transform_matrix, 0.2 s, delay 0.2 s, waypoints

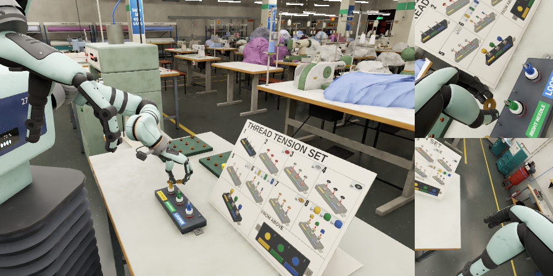R 468 -310 1224, 0 0 -100, 100 0 0, 81, tips 13 -10 103, 18 89 104, 3 90 105. L 459 161 895, 2 1 -100, -97 -26 -3, 17, tips 13 -24 104, 20 -52 105, 5 -54 105. Base. Camera 664 -575 1336, -14 92 -37, 99 15 -1
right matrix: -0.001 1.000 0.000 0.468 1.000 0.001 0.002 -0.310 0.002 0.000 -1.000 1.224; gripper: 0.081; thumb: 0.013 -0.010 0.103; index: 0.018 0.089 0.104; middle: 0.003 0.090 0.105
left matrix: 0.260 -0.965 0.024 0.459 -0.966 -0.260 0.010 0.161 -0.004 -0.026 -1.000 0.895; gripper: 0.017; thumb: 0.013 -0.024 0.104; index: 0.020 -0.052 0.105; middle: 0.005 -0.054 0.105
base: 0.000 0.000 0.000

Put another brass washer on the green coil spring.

right matrix: -0.001 1.000 -0.002 0.468 1.000 0.001 0.001 -0.310 0.001 -0.002 -1.000 1.224
left matrix: 0.260 -0.965 0.025 0.460 -0.965 -0.260 0.004 0.142 0.002 -0.025 -1.000 0.888; gripper: 0.003; thumb: 0.012 -0.030 0.103; index: 0.019 -0.048 0.104; middle: 0.005 -0.051 0.104
